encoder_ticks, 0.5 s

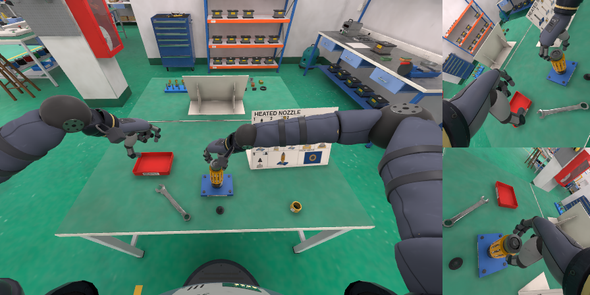R joints 92 27 -110 105 64 -39 38, 497 19 183, 0 0 -100, 58 82 0, 53, tips 15 13 124, 24 81 125, 7 81 125, -10 40 66, -21 39 59. L joints 55 69 -44 127 73 -73 23, 466 238 309, 0 0 -100, -87 49 0, 38, tips 15 -10 114, 15 -83 115, 7 -44 74, -10 -40 66, -21 -39 60. Torso joints 776. Base. Head 0 48. Camera 129 0 686, 67 0 -74, 0 -100 0
3090,2356,801,3248,2771,1603,2475,53,15,13,124,24,81,125,7,81,125,-10,40,66,-21,39,59,2675,2829,1543,3491,2879,1217,2314,38,15,-10,114,15,-83,115,7,-44,74,-10,-40,66,-21,-39,60,776,0,0,2048,2049,2594

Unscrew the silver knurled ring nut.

3015,2238,889,3282,2546,1110,3171,53,15,13,124,24,80,125,7,81,125,-10,40,65,-21,39,59,2681,2828,1546,3490,2885,1211,2313,38,15,-10,114,15,-83,115,7,-44,74,-10,-40,65,-21,-39,60,772,0,0,2048,2048,2594
